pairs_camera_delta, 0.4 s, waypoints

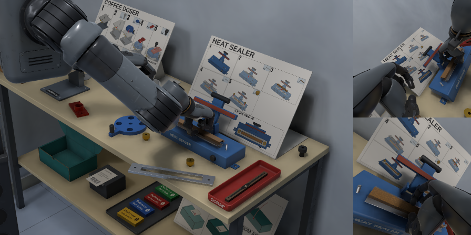R 75 49 1806, 6 83 56, 84 -35 42, 4, tips 17 32 107, 25 62 108, 6 44 64, -13 42 57. L -112 -113 1857, 28 79 55, -92 39 -10, 4, tips 17 -32 107, 25 -61 110, 6 -43 75, -13 -41 66. Base. Camera 1001, 2 -87 -50

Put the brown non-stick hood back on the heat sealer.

R: position x=-1 y=+9 z=+6 rotation rx=-0.1 ry=-0.1 rz=+0.3 grip=-4 thumb thumb_x=+2 thumb_y=+7 thumb_z=-2 index index_x=-1 index_y=-7 index_z=-2 middle middle_x=+0 middle_y=+1 middle_z=-1 ring ring_x=+0 ring_y=+1 ring_z=-1 | L: position x=+0 y=+0 z=+0 grip=-1 thumb thumb_x=+0 thumb_y=+0 thumb_z=+0 index index_x=+0 index_y=+0 index_z=+0 middle middle_x=+0 middle_y=+0 middle_z=-1 ring ring_x=+0 ring_y=+0 ring_z=+0 | base forward=+0 left=+0 turn_left=+0.0
